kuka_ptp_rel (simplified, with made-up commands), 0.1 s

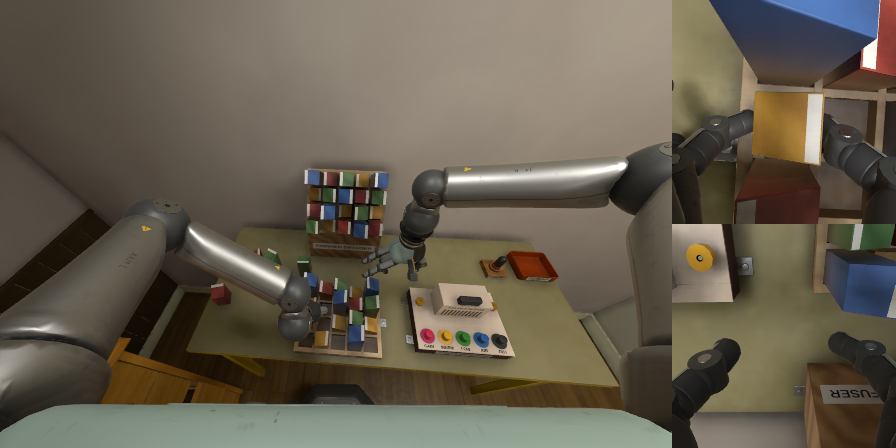R joints 98 37 -116 111 -69 -1 72, 472 -186 171, 0 -1 -100, 0 100 -1, 60, tips 0 -40 145, 23 102 129, 0 38 146, -23 102 129. L joints 76 19 -127 116 -56 -59 -91, 412 87 39, 49 -3 -87, -7 -100 0, 34, tips 0 27 144, 23 -78 145, 0 -25 146, -23 -78 145. Torso joints 847. Base. Camera 134 0 767, 66 0 -75, 1 -100 0

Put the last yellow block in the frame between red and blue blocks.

R: GRIP(60.7)
L: GRIP(31.1)
L: SET_thumb({thumb_x 0.0, thumb_y 22.1, thumb_z 7.1})
L: SET_middle({middle_x 0.0, middle_y -34.0, middle_z 15.0})
